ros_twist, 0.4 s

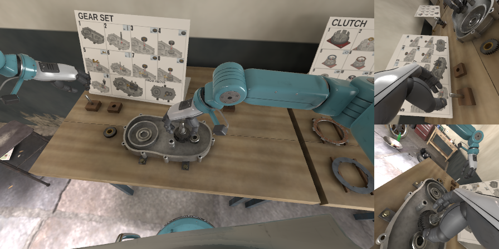R 423 -21 67, 0 0 -100, 35 94 0, 53, tips 15 12 124, 24 81 126, 6 81 126. L 620 325 105, 37 6 -93, -33 94 -7, 23, tips 15 -28 125, 23 -65 125, 6 -66 125. Base. Head -6 55. Camera 161 -8 479, 57 -6 -82, -11 -99 0

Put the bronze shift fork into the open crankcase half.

right_twist: {linear: {x: 0.014, y: -0.024, z: 0.139}, angular: {x: 0.04, y: -0.09, z: -0.09}}
right_gripper: {position: 0.053}
right_thumb: {thumb_x: 0.000, thumb_y: 0.000, thumb_z: 0.000}
right_index: {index_x: -0.002, index_y: -0.001, index_z: 0.000}
right_middle: {middle_x: 0.000, middle_y: 0.000, middle_z: 0.000}
left_twist: {linear: {x: 0.000, y: 0.000, z: 0.000}, angular: {x: 0.00, y: 0.00, z: 0.00}}
left_gripper: {position: 0.023}
left_thumb: {thumb_x: 0.000, thumb_y: 0.000, thumb_z: 0.000}
left_index: {index_x: 0.000, index_y: 0.000, index_z: 0.000}
left_middle: {middle_x: 0.000, middle_y: 0.000, middle_z: 0.000}
cmd_vel: {linear: {x: 0.000, y: 0.000}, angular: {z: 0.000}}
head: {pan: 0.00, tilt: 0.00}
